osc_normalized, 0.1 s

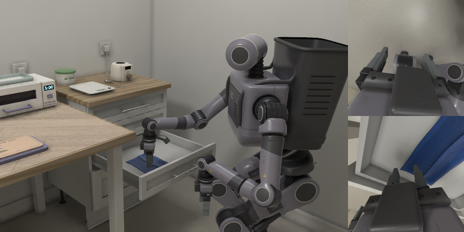R 520 -126 507, 0 0 -100, -6 -100 0, 40. L 278 179 455, 0 0 -100, 0 -100 0, 94. Camera 484 1511 1324, -5 -94 -33, -100 4 2

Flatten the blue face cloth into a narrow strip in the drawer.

[-0.026, 0.000, -0.055, 0.000, -0.001, 0.016, 0.14, 0.000, 0.000, 0.000, 0.000, 0.000, 0.000, -1.00]
